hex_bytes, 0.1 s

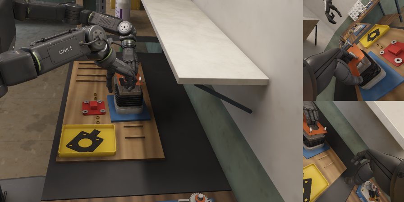R -55 467 787, 0 100 0, 91 0 41, 47, tips 13 10 104, 20 68 106, 6 69 105, -8 34 55, -18 33 50. L -51 596 1125, 6 98 -16, -16 17 97, 45, tips 13 -9 104, 18 -70 105, 4 -64 105, -10 -74 102, -24 -64 92. Base. Camera 751, 5 54 84, 100 -10 0

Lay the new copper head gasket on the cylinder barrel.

8008008008008008006AA8008008008008008008008008008008008008008008007FD8078248008008009FD800800800800800800800800800800800800800800800800800800
